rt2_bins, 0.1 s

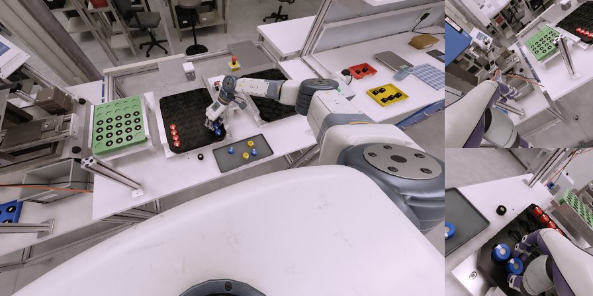R 552 -179 912, 0 -1 -100, -18 98 -1, 27, tips 15 26 124, 24 67 125, 6 67 125, -10 43 56, -22 42 51. L 163 496 1257, 0 0 -100, -100 0 0, 96, tips 15 12 123, 21 -106 124, 4 -106 125, -13 -107 122, -28 -104 102. Base. Head -23 62. Camera 109 -25 1537, 44 -19 -88, -39 -92 0

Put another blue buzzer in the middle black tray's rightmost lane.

0 128 128 128 128 128 128 154 128 127 128 127 130 128 128 129 128 128 127 130 128 128 129 128 128 128 128 128 128 0 128 128 128 128 128 128 128 128 128 128 128 128 128 128 128 128 128 128 128 128
